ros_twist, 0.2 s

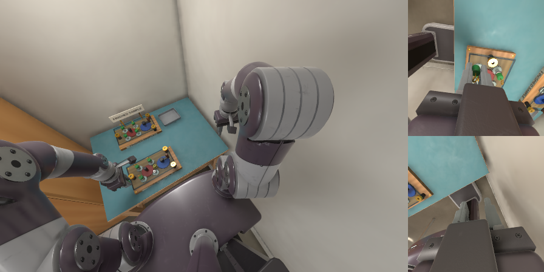R 243 -301 248, 0 -1 -100, -31 -95 1, 36. L 311 183 125, 0 1 -100, 100 -4 0, 18. Base. Camera -2 -37 764, 44 -28 -85, -54 -84 0

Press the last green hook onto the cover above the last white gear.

right_twist: {linear: {x: 0.000, y: 0.000, z: 0.000}, angular: {x: 0.00, y: 0.00, z: 0.00}}
right_gripper: {position: 0.036}
left_twist: {linear: {x: 0.022, y: -0.215, z: -0.014}, angular: {x: -0.01, y: 0.01, z: 1.28}}
left_gripper: {position: 0.000}
cmd_vel: {linear: {x: 0.000, y: 0.000}, angular: {z: 0.00}}
